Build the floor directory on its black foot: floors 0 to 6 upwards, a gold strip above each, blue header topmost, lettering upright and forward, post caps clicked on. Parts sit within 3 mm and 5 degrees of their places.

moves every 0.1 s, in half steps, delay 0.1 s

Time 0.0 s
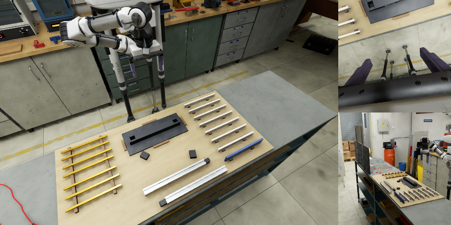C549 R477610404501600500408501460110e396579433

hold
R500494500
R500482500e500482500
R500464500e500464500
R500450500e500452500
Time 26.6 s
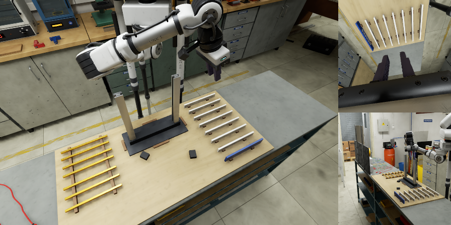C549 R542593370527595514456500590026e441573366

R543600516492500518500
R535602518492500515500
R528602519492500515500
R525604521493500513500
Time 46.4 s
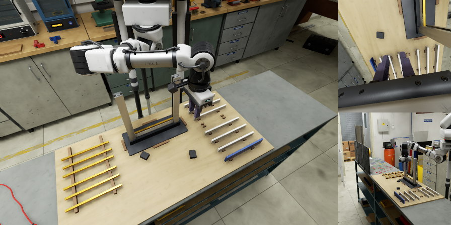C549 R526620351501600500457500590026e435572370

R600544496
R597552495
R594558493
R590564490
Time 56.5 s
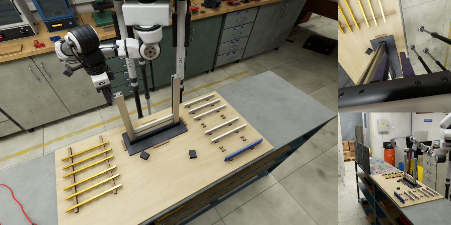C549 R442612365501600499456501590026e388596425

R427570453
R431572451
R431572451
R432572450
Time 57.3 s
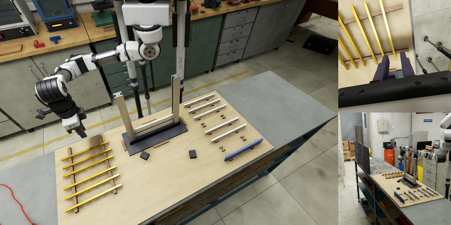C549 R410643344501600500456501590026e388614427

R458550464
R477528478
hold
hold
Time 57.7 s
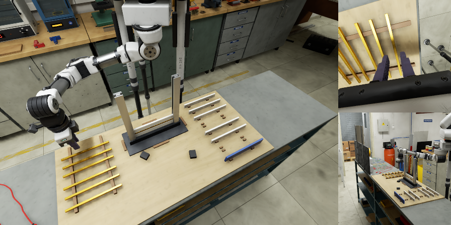C549 R403651338501600499456501590026e389618424

hold
R500508500
R500532500
R500554500
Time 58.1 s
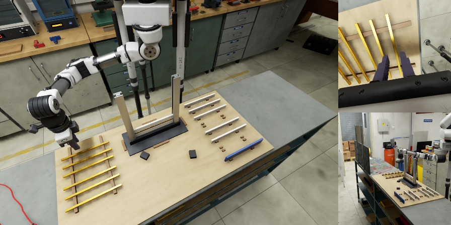C549 R403651338501600499456501590026e390618424

R502562499
R500556500
R500540500
R500526500500500500474
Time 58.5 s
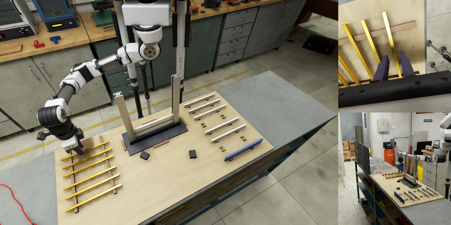C549 R403664338501600499456501590026e391625426

R500512500
hold
R500500500
hold
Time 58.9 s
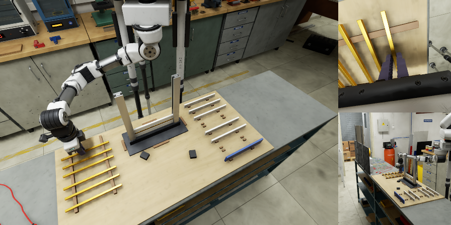C549 R403666338501600499456501590007e391626426

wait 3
R501492502
R506464503
R513436507
R530416513
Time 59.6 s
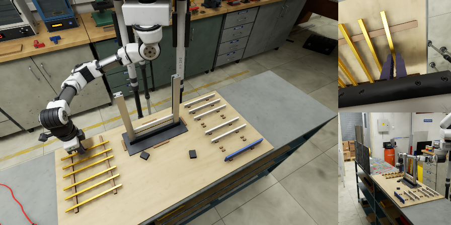C549 R404664338501600499456501590007e391626426

R545410521
R553408523
R553408523
R553408523
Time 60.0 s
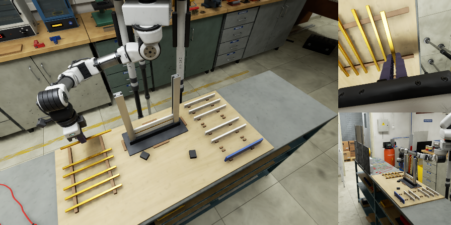C549 R412646342501600499456501590007e390619424

R553408526
R554408525
R554408525
R556410524
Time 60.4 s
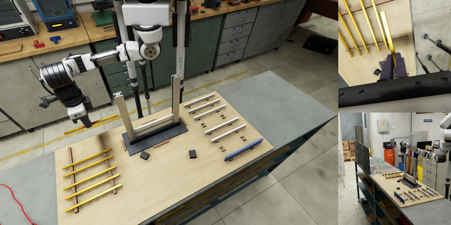C549 R423626347500600499456501590007e389608422

R556412524
R556412524
R559412525500500500500
R562414526
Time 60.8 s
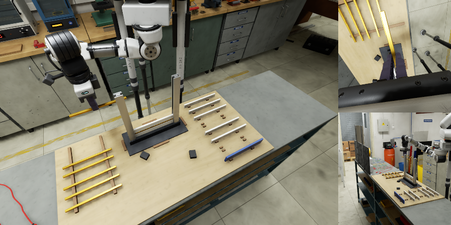C549 R434608352501600499456501590007e390591420

R563416525
R568420525
R574430524500500500500
R587458522501500502500
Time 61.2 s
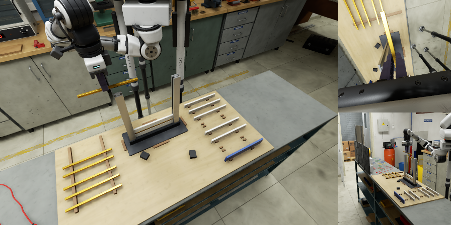C549 R448590358500600499456501590007e394575417

R598484518499500503500
R604504512499500503500
R600516508499500503500
R577528504
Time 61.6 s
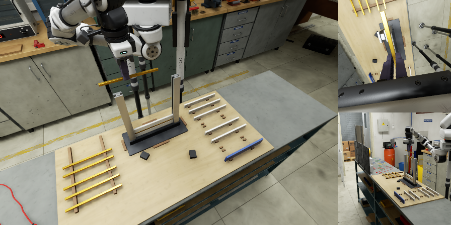C549 R467585362498600499456500590007e401565409

R548532501
R521522500499500498500
hold
hold
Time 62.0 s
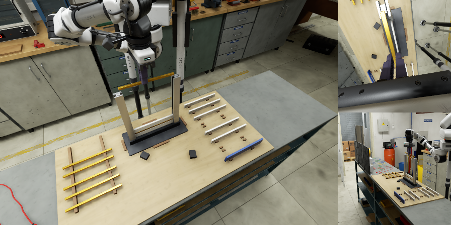C549 R479590363497600499456500590007e405562404

hold
R499508498
R499520498
R501522502
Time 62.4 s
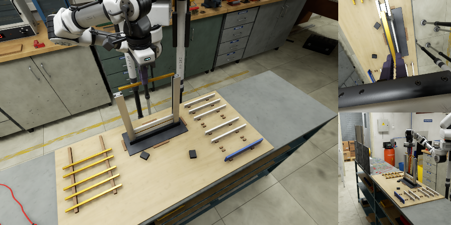C549 R479591363498600498456501590007e405563404

R505514504
R506510503
R503514501501502497500
R499530498502500495500
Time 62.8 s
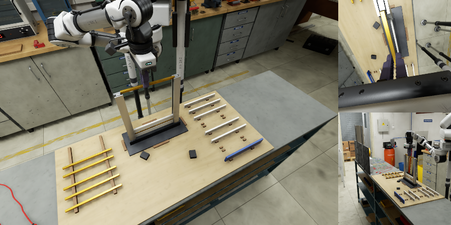C549 R479594363498600498456501590007e404564403

R496548497502500495500
R497570499503500496500
R498588501
R500596500
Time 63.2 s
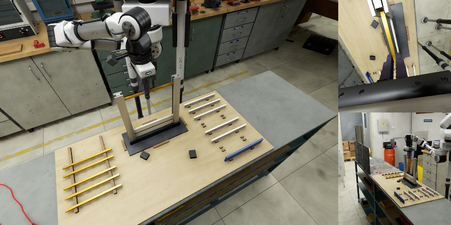C549 R479604363501600500457501590007e401571403

R500598500
R500598500
R500598500
R500596500
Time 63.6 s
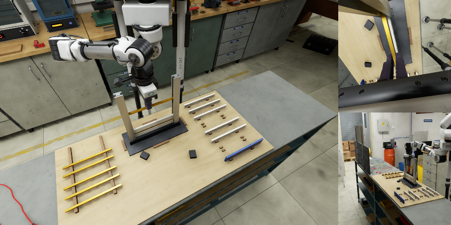C549 R479624363501600500457500590007e398581403

R500592500
R500576500
R500554500500500500513
R500530500
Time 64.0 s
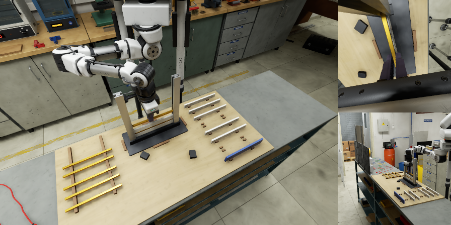C549 R479643363501600500457500590007e397591402

R500512500
R500502500
hold
hold
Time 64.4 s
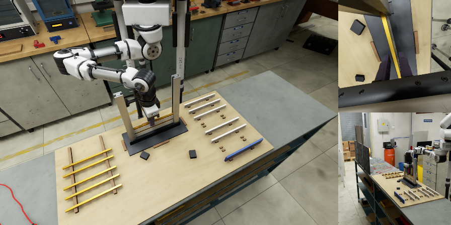C549 R479647363501600500457500590020e397593402

R499492498
R496468497
R494440497
R495418498
R498406501
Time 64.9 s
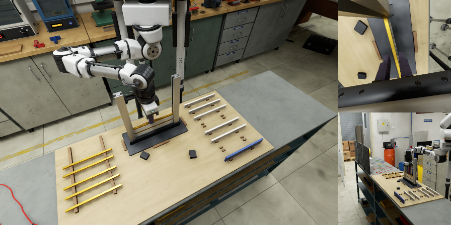C549 R478641362501600500457500590020e397591402

R500400500
R500400500500500500500
R500400500
R500406500
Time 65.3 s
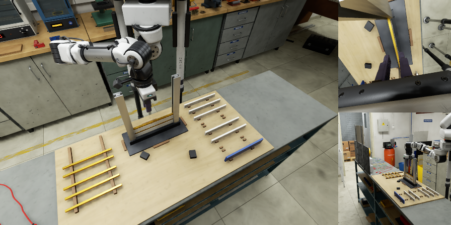C549 R478623362501600500457501590020e398581402

R501420502
R501440502
R500468500
hold
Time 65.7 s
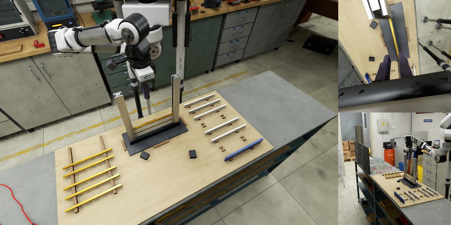C549 R478604363501600500457501590020e401573402

hold
R500500500
B494496501
B483489502
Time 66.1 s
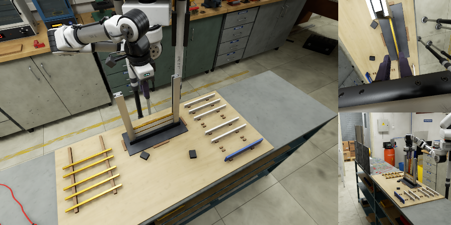C549 R478603363501600500457501590020e401573402

B472482504
B467480504
B473483503
B487491501
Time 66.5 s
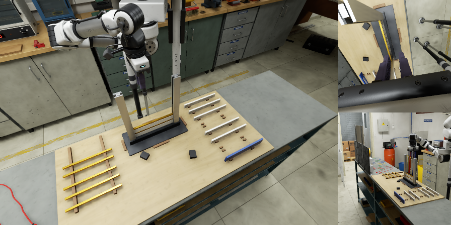C549 R473602375501600500456501590020e397573411

hold
hold
hold
hold
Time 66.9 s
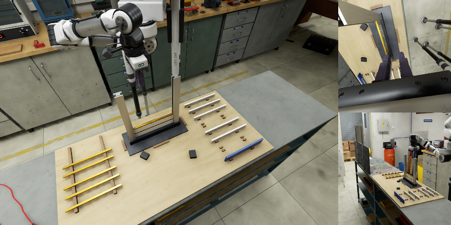C549 R473603375501600500456500590020e395573415

hold
hold
hold
hold
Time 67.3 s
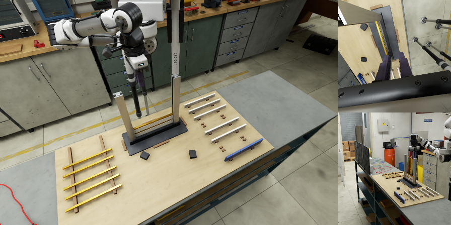C549 R472603376501600500456500590020e395573415

R498496501500498500506
R494480497500490500500
R490458494500478500500
R491446496500468500500
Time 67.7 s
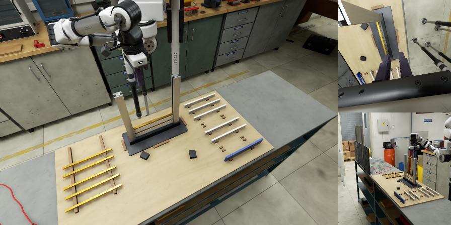C549 R472600375501600500451501587020e395573415

R493444499500464500500
R499448503500462500500
R505454504500462500500
R510460506500460500500
